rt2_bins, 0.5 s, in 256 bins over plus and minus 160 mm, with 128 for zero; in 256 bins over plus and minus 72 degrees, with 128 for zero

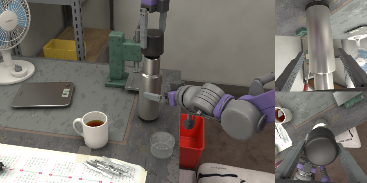R 577 -355 1058, 0 0 -100, -53 -85 0, 73. L 542 -316 897, 59 -69 -42, 76 65 0, 80. Camera 481 435 1398, 14 -82 -56, -98 -19 3

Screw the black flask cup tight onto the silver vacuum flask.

0 128 127 124 128 128 131 55 135 120 122 128 128 128 0
